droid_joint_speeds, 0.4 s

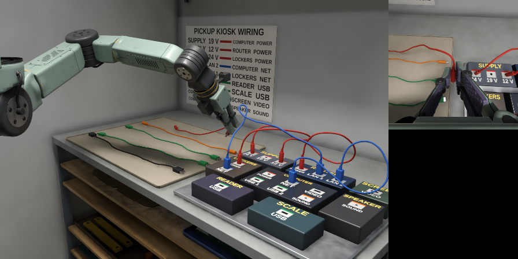R joints -36 107 89 114 114 80 -86, 791 -162 925, 64 4 -77, 5 -100 0, 11. Torso joints 615. Base. Camera 36 -839 1207, 65 71 -28, 74 -67 -1

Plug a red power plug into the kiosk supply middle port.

[-0.13, -0.06, 0.03, 0.40, 0.50, -0.34, 0.08, 0.94, 0.000, 0.000, 0.000, 0.000]
